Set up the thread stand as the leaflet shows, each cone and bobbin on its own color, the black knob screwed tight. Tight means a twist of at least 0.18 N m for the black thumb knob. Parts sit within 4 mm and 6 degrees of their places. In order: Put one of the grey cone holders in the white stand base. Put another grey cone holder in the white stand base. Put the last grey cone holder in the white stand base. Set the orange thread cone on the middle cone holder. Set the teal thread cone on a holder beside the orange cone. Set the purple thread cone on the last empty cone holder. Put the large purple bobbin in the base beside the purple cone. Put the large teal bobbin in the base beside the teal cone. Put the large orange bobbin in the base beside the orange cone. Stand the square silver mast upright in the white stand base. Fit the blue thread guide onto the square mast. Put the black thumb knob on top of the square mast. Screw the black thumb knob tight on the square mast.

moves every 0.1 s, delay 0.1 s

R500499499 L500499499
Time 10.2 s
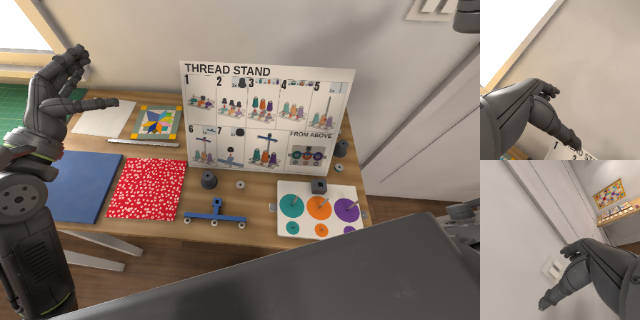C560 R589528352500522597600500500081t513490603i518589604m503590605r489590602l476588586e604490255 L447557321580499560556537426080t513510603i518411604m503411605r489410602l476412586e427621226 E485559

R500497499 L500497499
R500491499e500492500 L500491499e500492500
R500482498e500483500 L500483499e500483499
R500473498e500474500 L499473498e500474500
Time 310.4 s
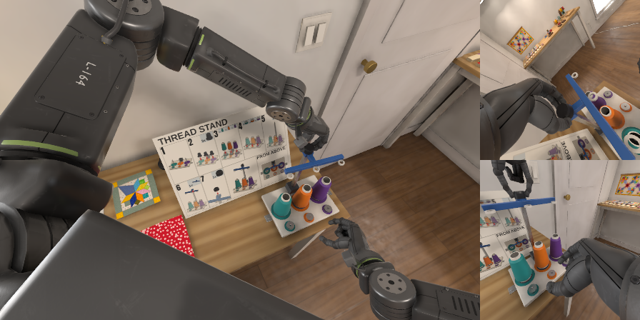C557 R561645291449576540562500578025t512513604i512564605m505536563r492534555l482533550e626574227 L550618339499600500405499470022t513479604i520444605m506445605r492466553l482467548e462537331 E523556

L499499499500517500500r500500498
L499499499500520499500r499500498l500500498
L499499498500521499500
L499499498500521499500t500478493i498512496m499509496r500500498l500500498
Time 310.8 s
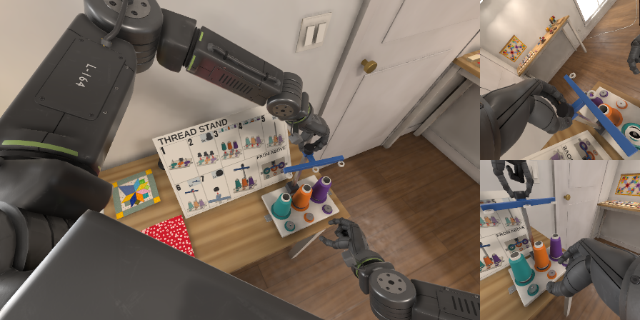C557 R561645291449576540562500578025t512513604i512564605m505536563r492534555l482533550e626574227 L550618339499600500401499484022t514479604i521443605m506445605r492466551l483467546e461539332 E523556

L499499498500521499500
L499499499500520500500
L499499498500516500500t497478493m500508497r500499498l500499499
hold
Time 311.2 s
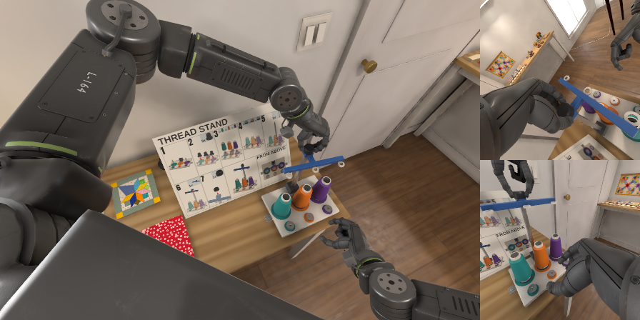C557 R561645291449576540562500578025t512513604i512564605m505536563r492534555l482533550e626574226 L550618339500600500400500507022t516479604i520443605m505446605r492466549l482467544e459546332 E523556

hold
hold
Lt495478493r499499499l500499499
hold
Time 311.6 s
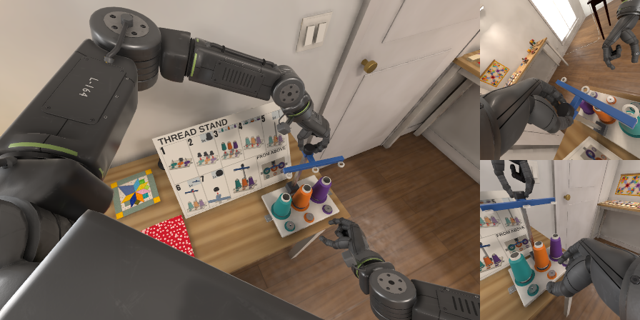C557 R561645291449576540562500578025t512513604i512564605m505536563r492534555l482533550e626574226 L550618339500600500401500513022t516479604i520443605m505446605r492465548l482466543e459547332 E523556

hold
hold
Lt495479493
hold
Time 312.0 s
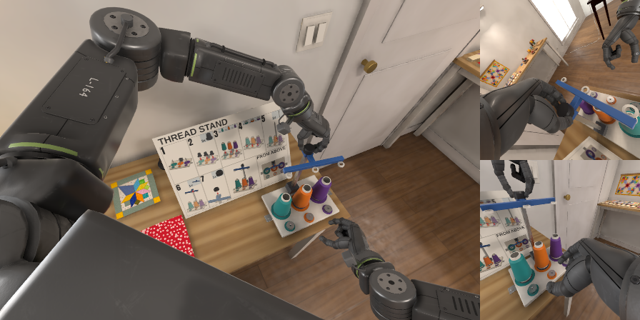C557 R561645291449576540562500578025t512513604i512564605m505536563r492534555l482533550e626574226 L550618339500600500401500513022t515479604i520443605m505446605r491464547l482465543e459548332 E523556

hold
Lt494478493
hold
hold
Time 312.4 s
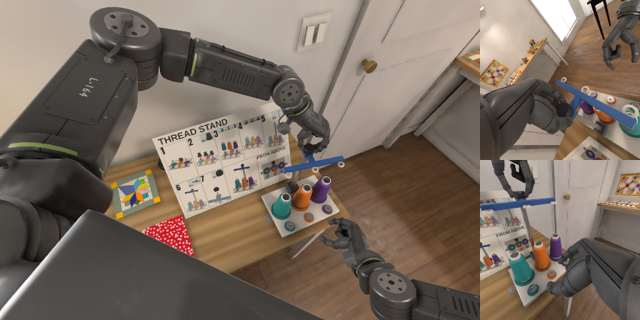C557 R561645291449576540562500578025t512513604i512564605m505536563r492534555l482533550e626574226 L550618339500600500401500513022t514479604i520443605m505446605r491464547l482465543e459547332 E523556

hold
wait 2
Lt497489497i499506499m500504499
Lt501500500i500501500m500501500
Lt500501500i500499500m500499500
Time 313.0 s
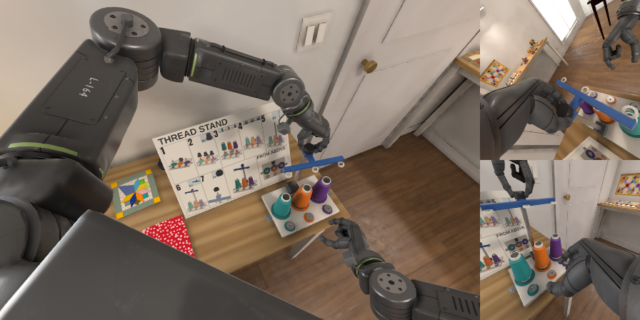C557 R561645291449576540562500578025t512513604i512564605m505536563r492534555l482533550e626574226 L550618339500600500401500513023t513479604i520443605m505445605r491464547l482465543e459547332 E523556

Lt499501500i500499500m500498500
Lt499501500i500498500m500497500
Lt499502500i500497500m500497500
Lt499508500i500491500m500491500r500500502l500501503
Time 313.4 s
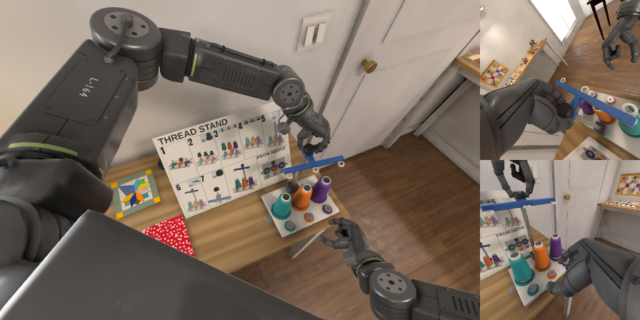C556 R561645291449576540562500578025t512513604i512564605m505536563r492534555l482533550e626574227 L550618339500600500401500513027t514482605i520441605m505443605r491464547l482465543e459548332 E523556

Lt499507500i500492500m500491500r500501503
Lt499505500i500495500r500501506l501502505
Lr500501505l500500503
Ll500500503
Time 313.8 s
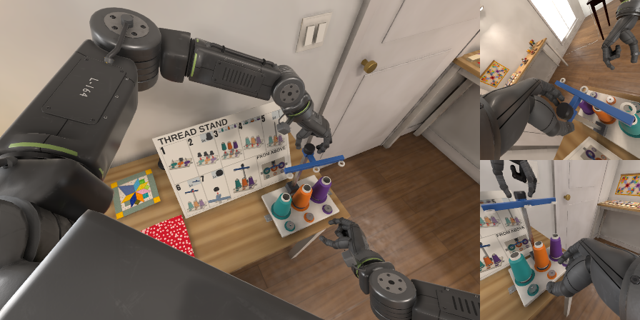C556 R561645291449576540562500578025t512513604i512564605m505536563r492534555l482533550e626574227 L550618339500600500401500514042t513488605i520433605m505434605r491465550l482466546e459548332 E523556

Ll500500501
Lr500500502l500500501
Ll501500501
hold
hold
Ll500500501
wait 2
L500499498
L500499498500497499500t500499500i500501500m500501500l501501500
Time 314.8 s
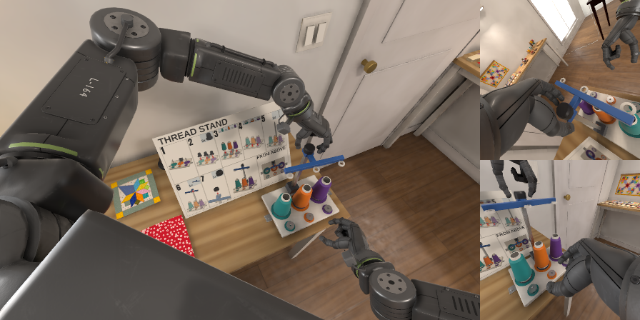C556 R561645291449576540562500578025t512513604i512564605m505536563r492534555l482533550e626574227 L550618339500600500401500514043t513489605i520433605m505433605r491466555l482467550e459548332 E523556

L500500498501485500500
L499500498501472500500
L499500498500461500500e509470497
L499499497500458499500
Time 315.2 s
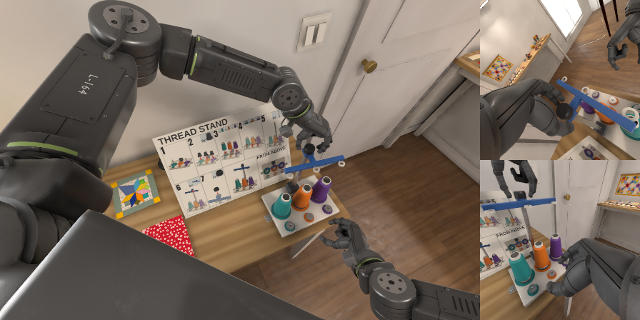C557 R561645291449576540562500578025t512513604i512564605m505536563r492534555l482533550e626574226 L551618339499600500400499502041t513488605i520434606m505434605r491466555l482467550e460544332 E523556

L500498498500466498500m500499500
L500497499500479498500
L500498500
Lt500497500i500503500m500503500
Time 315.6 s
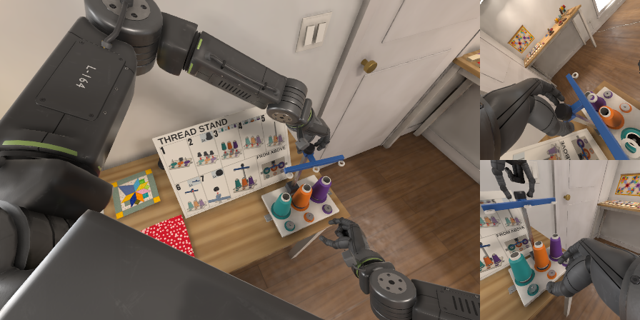C556 R561645292449576540562500578025t512513604i512564605m505536563r492534555l482533550e626574227 L550618339500600500406500466041t513488605i520434606m505434605r491466555l482467550e461540332 E523556

Lt500495500i500505500m500505500
Li500505500m500505500
Lt500495500i500506500m500505500
Lt500495500i500506500m500505500
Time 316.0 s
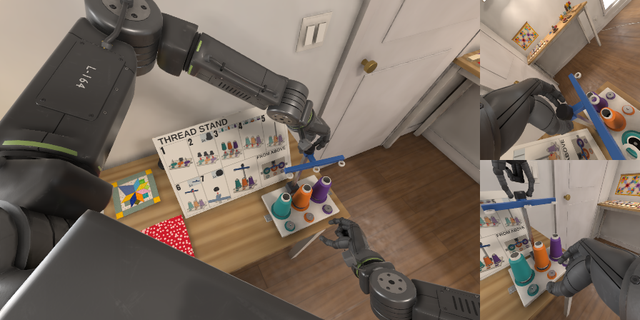C556 R561645292449576540562500578025t512513604i512564605m505536563r492534555l482533550e626574227 L551617339500600500407500463034t513484605i520438606m505438605r491466555l482467550e461540332 E523556

Lt500495500i500506500m500505500
Lt500495500i500506500m500505500
Lt500500499i500501500m500506500
Lt500493498i499504499m500503499
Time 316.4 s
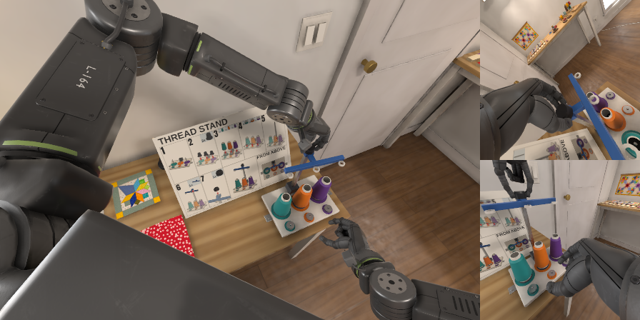C556 R561645292449576540562500578025t512513604i512564605m505536563r492534555l482533550e626574227 L551617339500600500407500463025t513481605i520444606m505443606r491466555l482467550e461540332 E523556

Lt501481495i499509497m500507497r500500498l500499498
Lt503472491i498512496m500510495l500500498
Lt502478493i499510497m500508496r500500498
L499499499500501500500t502478493i498511497m500509496r500500498l501500498
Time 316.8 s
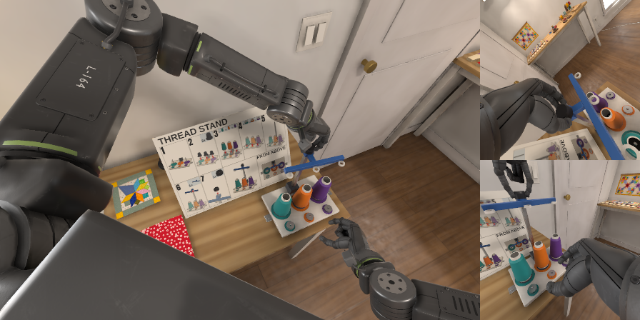C556 R561645291449576540562500578025t512513604i512564605m505536563r492534555l482533550e626574227 L551617339500600500407500463022t513479604i520445605m505444605r491466554l482467548e461540332 E523556

L498499499500507500500m500510496r500500498
L498499500500514500500i498512496r500500498l501499498
L498499500500520500500
L498499501500522500500t502477493i498513496m500511496r500500498l500500498
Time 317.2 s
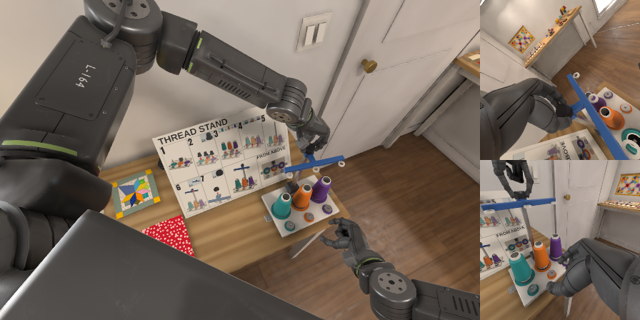C556 R561645291449576540562500578025t512513604i512564605m505536563r492534555l482533550e626574227 L550617339500600500404500471022t514479604i520444606m505444605r492466551l483467546e461539332 E523556

L499499500500523500500t501474490i498514495m499512495r500500498l500500498
L499499500501524499500t500471489i498515495m499512495
L499499499500524499500t498471489i498516495r500499498l500499498
L499499498500524499500t497471489
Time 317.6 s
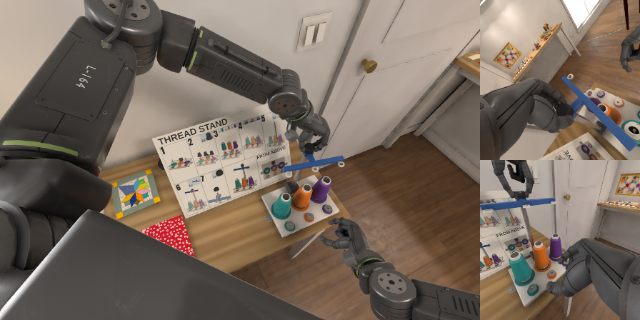C557 R561645291449576540562500578025t512513604i512564605m505536563r492534555l482533550e626574226 L550617339500600500400500497021t518479604i520444606m504446605r492466549l482466544e460541332 E523556

L498499498500518499500m501511495r500499498e498521502
Lt495472488i497517494l500499499
L499499498
hold
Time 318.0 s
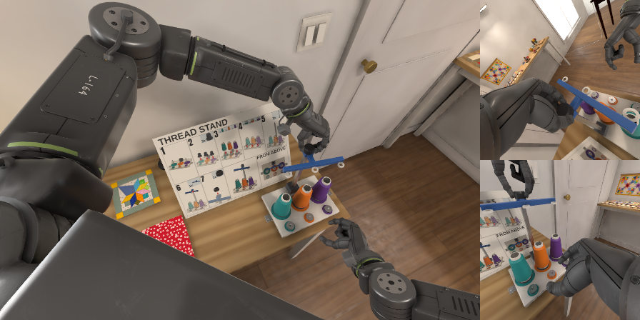C557 R561645291449576540562500578025t512513604i512564605m505536563r492534555l482533550e626574226 L550618339500600500401500511021t518478604i520444606m504446605r492465547l482465543e459546332 E523556

Lt493472489r500499499
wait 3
Lt492472489
hold
hold
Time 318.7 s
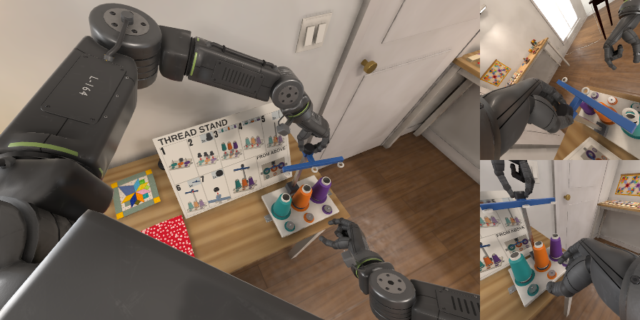C557 R561645291449576540562500578025t512513604i512564605m505536563r492534555l482533550e626574226 L550618339501600500401501512021t517479604i519444606m505445605r492464547l482465542e459546332 E523556

hold
Lt492471488i499516494
hold
hold
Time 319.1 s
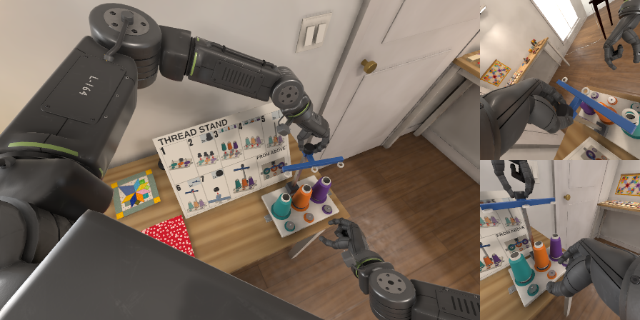C557 R561645291449576540562500578025t512513604i512564605m505536563r492534555l482533550e626574227 L550618339501600500401501512021t516479604i519444605m505445605r492464547l482465542e459546332 E523556

Lt496485496i499508498m500506498
L499499498500502501500t501500500i499500500m500501500
Lt501501500i499499500m500499500
Lt500501500i499498500m500498500
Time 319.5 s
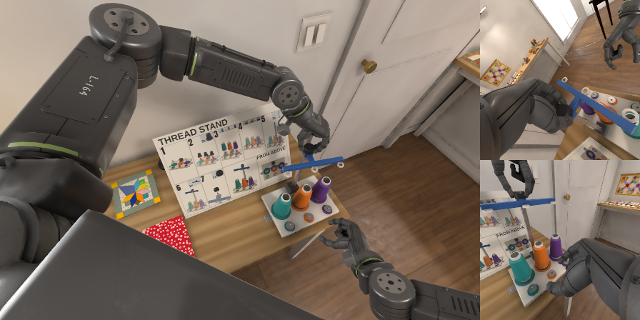C557 R561645291449576540562500578025t512513604i512564605m505536563r492534555l482533550e626574227 L550618339500600500401500512024t517480605i519443606m504444605r492464547l482465542e460546332 E523556

L498499499t499501500i500498500m500498500
Lt499502500i500497500m500497500
Lt498508500i500493500m500492500r500501503l500501503
Lt497508500i501492500m501491500
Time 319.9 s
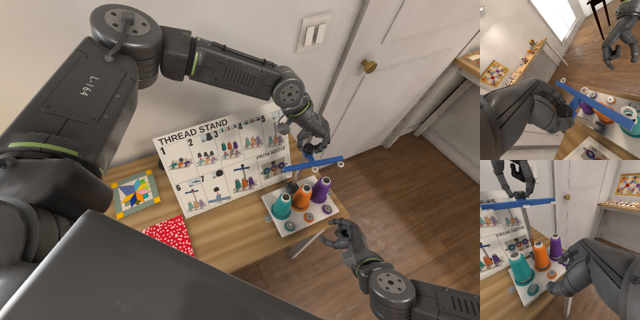C556 R561645291449576540562500578025t512513604i512564605m505536563r492534555l482533550e626574227 L550618339500600500401500514028t516482605i519441606m504441605r492464547l482465542e459547332 E523556

Lt497505500m501494500r500502506l501502505
Lm501497500r500500504l500501502
Lr500500502
Lr500500502l500500501
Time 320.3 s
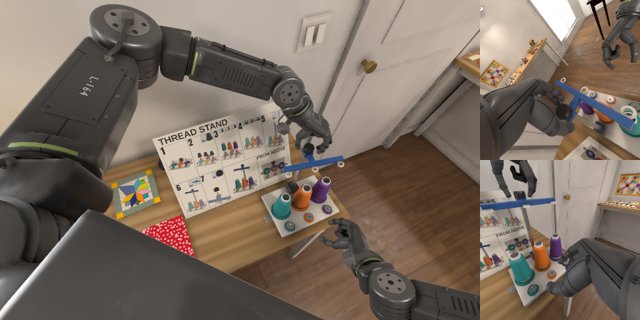C556 R561645291449576540562500578025t512513604i512564605m505536563r492534555l482533550e626574227 L550618339500600500401500514042t513488605i520433606m505433606r492466553l482467547e459547332 E523556

hold
hold
Lr500500502l500500501
Ll500500501
Ll500500501
Ll501500502
Ll500500501
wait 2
Ll500500501
L499499499500498499500t500499500i500501500m500501500
L499499499500488499500
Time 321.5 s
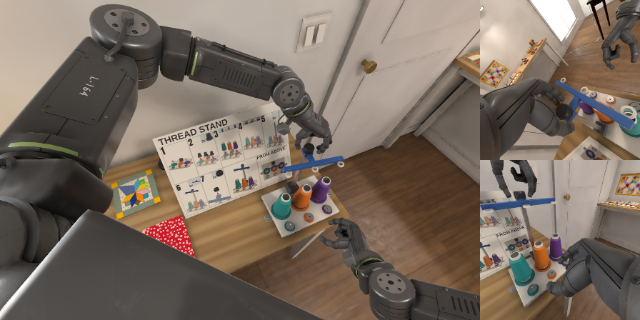C556 R561645291449576540562500578025t512513604i512564605m505536563r492534555l482533550e626574227 L550618339500600500401500513042t513488605i520433606m505433606r492466555l482467550e459547332 E523556

L499499499500476499500e508475498
L499499498500466500500e509471497
L499499498500463500500
L499499498500472499500
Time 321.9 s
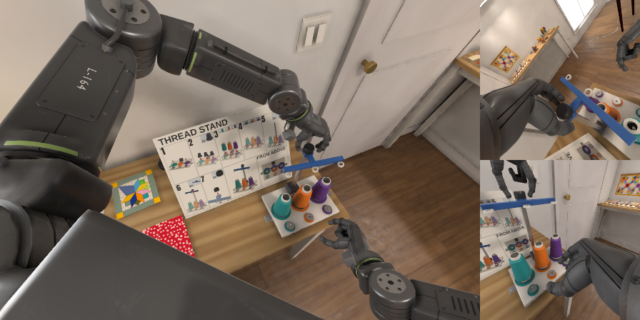C556 R561645291449576540562500578025t512513604i512564605m505536563r492534555l482533550e626574227 L550618339499600500401499485041t513488605i520434606m505434605r492466555l482467550e461539332 E523556

L500498499500482499500
hold
Lt500497500i500504500m500503500
Lt500495500i500506500m500505500
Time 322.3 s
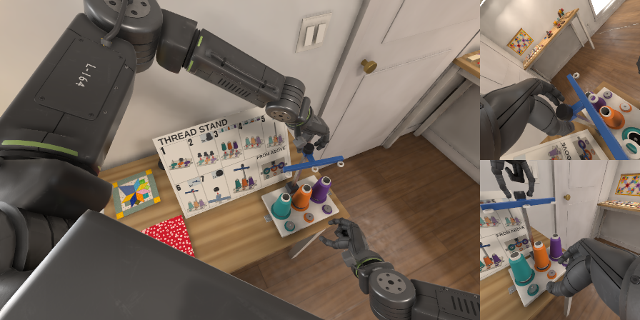C556 R561645292449576540562500578025t512513604i512564605m505536563r492534555l482533550e626574227 L550618339500600500405500470040t513487605i520435606m505435605r492466555l482467550e462538331 E523556

Lm500505500
Lt499495500i500506500m500506500
Lt499495500i500506500m500506500
Lt500495500i500506500m500506500
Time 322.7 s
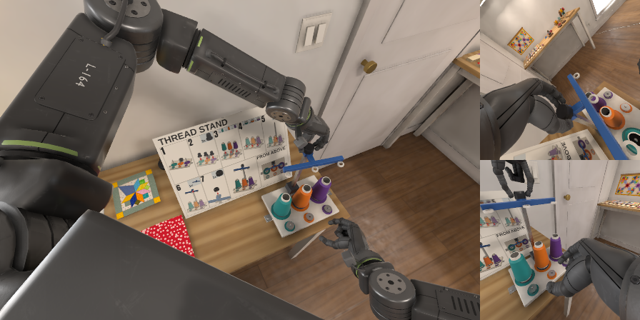C556 R561645292449576540562500578025t512513604i512564605m505536563r492534555l482533550e626574227 L550618339500600500405500470029t513482605i520441606m505441606r492466555l482467550e462538332 E523556

Lt500497500m500506500
Lt501493499i499504499m500503499
Lt502480494i499509497m500507496r500500498l501500498
Lt503469488i498514495m499512494
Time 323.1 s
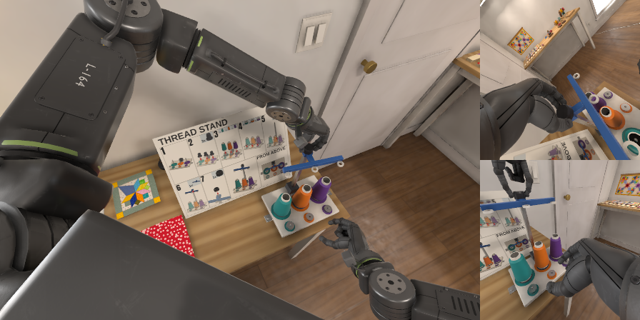C556 R561645292449576540562500578025t512513604i512564605m505536563r492534555l482533550e626574227 L550618339500600500405500470024t513481605i520444606m505444605r492466555l482467550e462538332 E523556

L499500499500501500500t503467486i498516494m499514493r500500497
L499500499500506500500t503469487i497517494m499515494l501500498
L499500499500512500500i497518494r500500498
L499500499500517500500r500500498l500500498e499507501
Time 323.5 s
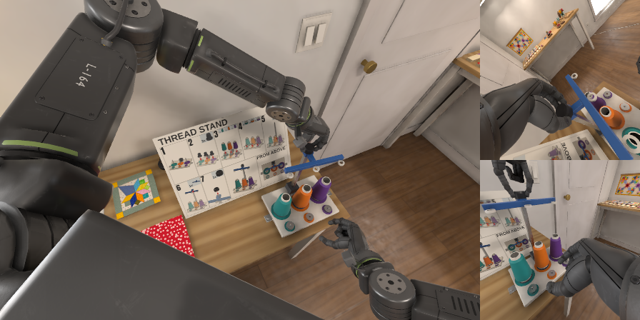C556 R561645291449576540562500578025t512513604i512564605m505536563r492534555l482533550e626574227 L550618339500600500404500473021t513478604i520444606m504444605r492466552l483467548e462538331 E523556

L499499500501519499500r500500498l500500498
L499499500500520499500
L499499499500521499500t501470487r500500498l500500498
L499499499500521500500
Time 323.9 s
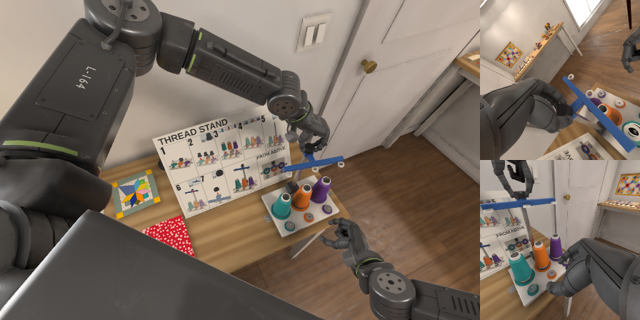C556 R561645292449576540562500578025t512513604i512564605m505536563r492534555l482533550e626574227 L550618339500600500400500491021t516478604i520444606m504445605r492466550l483467546e461540332 E523556

L499500498500520500500
L499500498500515500500t496470487i497519493r499499498l500499498
hold
L498499498500505500500t493470487
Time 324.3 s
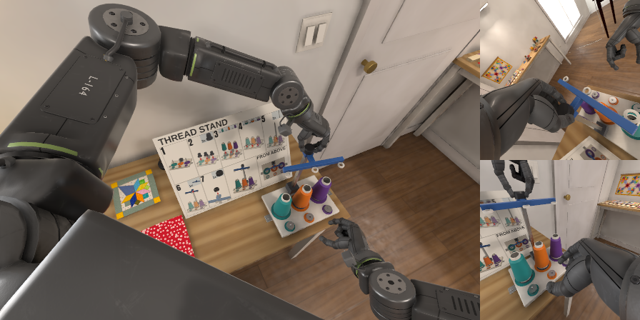C557 R561645291449576540562500578025t512513604i512564605m505536563r492534555l482533550e626574226 L550618339500600500401500510020t519478604i519444606m504446605r492466548l482466544e459546332 E523556

hold
Lt491470487r500499499l500499500
hold
hold
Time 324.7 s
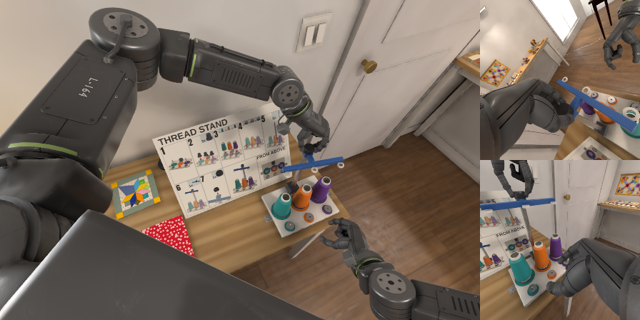C557 R561645291449576540562500578025t512513604i512564605m505536563r492534555l482533550e626574226 L550618339500600500401500512020t518478604i519444606m503446605r491465547l482465543e459548332 E523556

Lt490470487r500499500
hold
Lt489470487
hold
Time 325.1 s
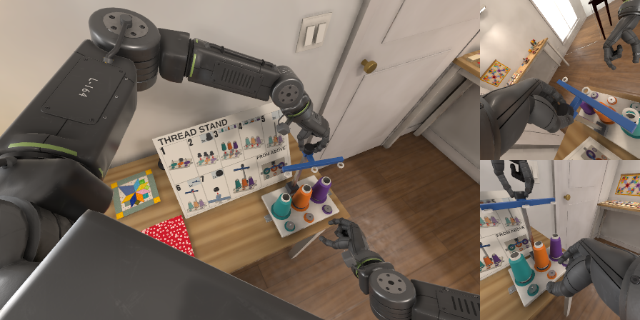C557 R561645291449576540562500578025t512513604i512564605m505536563r492534555l482533550e626574226 L550618339500600500401500512020t517478604i519444606m503446605r492464547l482465543e459548332 E523556

hold
Lt490470487i499519493
hold
Lt489470487
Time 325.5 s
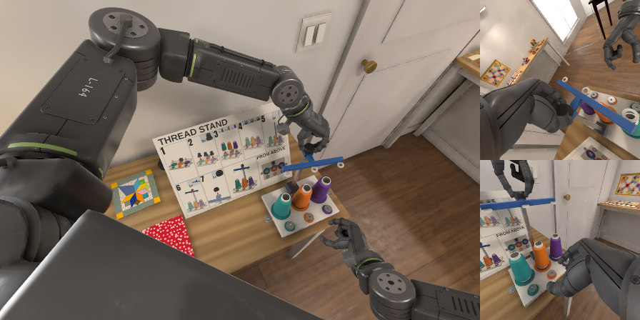C557 R561645291449576540562500578025t512513604i512564605m505536563r492534555l482533550e626574226 L550618339500600500401500512020t515478604i520444606m503446605r492464547l482465543e459548332 E523556

Li497517494
hold
hold
L500500499t496484495i499509497m501508497
Lt501500500i501500500m500501500
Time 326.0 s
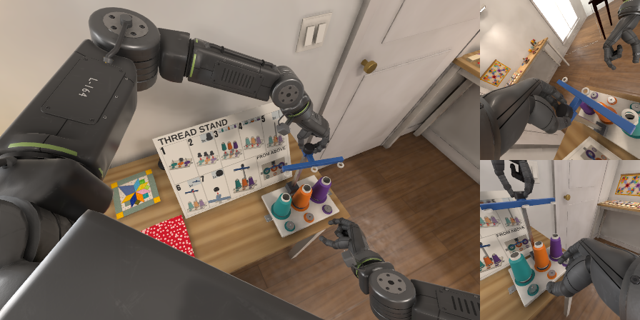C556 R561645291449576540562500578025t512513604i512564605m505536563r492534555l482533550e626574227 L550618339500600500401500512021t512478604i521444606m503445605r492464547l482465543e459548332 E523556

Lt501501500i501499500m500499500
Lt500501500i500498500m500498500
Lt499501500i500498500m500497500
Lt499502500i500497500m500497500
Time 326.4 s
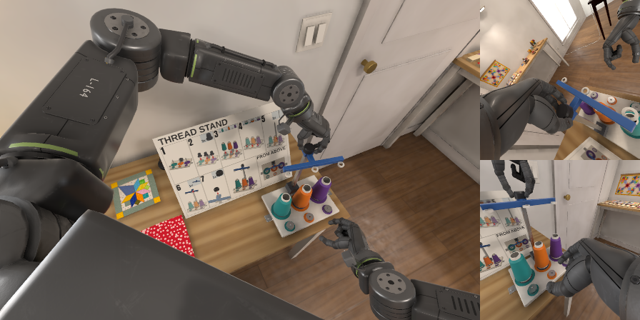C556 R561645291449576540562500578025t512513604i512564605m505536563r492534555l482533550e626574227 L551618339500600500401500513025t514481605i521443606m503444605r492464547l482465543e459548332 E523556

Lt499507500i500492500m500491500r500502502l500501502
Lt499508500i499491500m501490500r500502503
Lt500506500i499494500m502493500r500502506l501502505
Lt500502500l500501503
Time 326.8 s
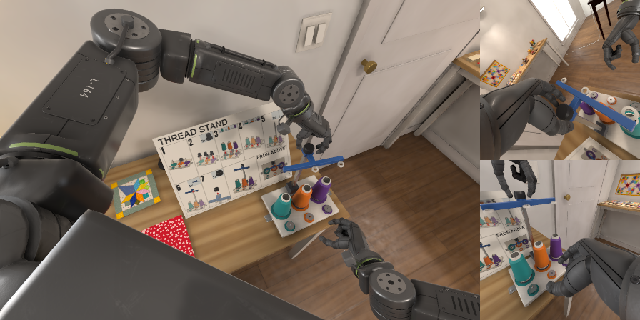C556 R561645291449576540562500578025t512513604i512564605m505536563r492534555l482533550e626574227 L551618339500600500401500513042t512488605i521434606m504434605r492466550l482466545e459548332 E523556

Ll500500503
Li499500500r500500502l500500501
Lr500500502l500500501
Ll500500501
hold
Lr500500501l501500501
Ll501501501
Ll501500501
